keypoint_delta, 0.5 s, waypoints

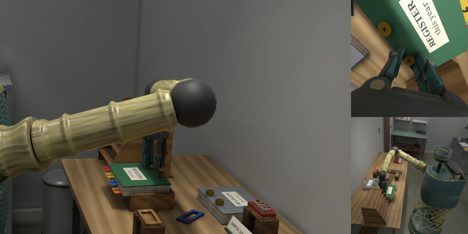R -32 561 1773, 0 100 0, -83 0 56, 34. Base. Camera 1467, 2 22 97, 100 -7 0

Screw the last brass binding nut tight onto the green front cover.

R500500501472500519529500481 B500500500
